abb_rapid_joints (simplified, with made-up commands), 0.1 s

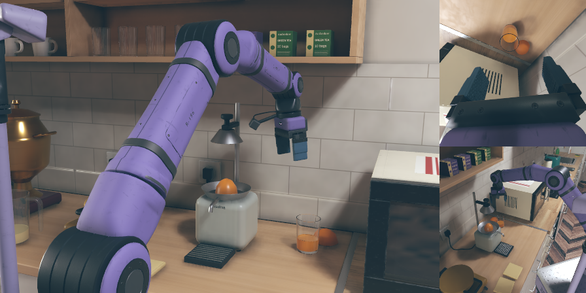R joints -41 41 -5 67 -2 68 44, 835 387 292, 11 -3 -99, 10 99 -2, 94. Camera 155 -695 539, 38 91 -18, 92 -39 1
MoveAbsJ [-41.1,40.9,-5.1,66.8,-1.7,68.4,43.7], v10, fine, tool0;
g_MoveTo 94.0;

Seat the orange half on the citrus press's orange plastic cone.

MoveAbsJ [-40.0,47.0,-5.1,60.6,-1.5,67.8,43.4], v400, fine, tool0;
